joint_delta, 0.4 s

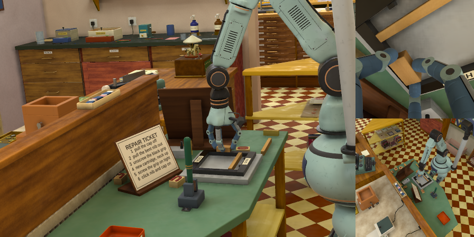R joints -7 22 130 -15 23 -10, 353 22 63, 0 -9 -100, 86 51 -4, 33, tips 0 -33 146, 4 2 145, -31 18 146. Torso joints 299. Base. Camera -140 1678 650, 35 -90 -26, -94 -34 -8

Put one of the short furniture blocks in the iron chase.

R500518498501487500485t500505499i500499499m505494498
